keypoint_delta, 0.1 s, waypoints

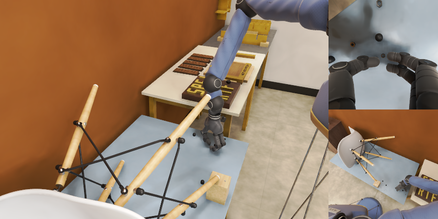R 247 878 1081, 0 100 -1, 53 -1 -85, 15, tips 0 -20 158, 15 18 160, -15 18 160. Base. Camera 889, 0 51 86, 100 0 0

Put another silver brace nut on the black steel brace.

R500507500t500499500i500500500m500500500 B500500500
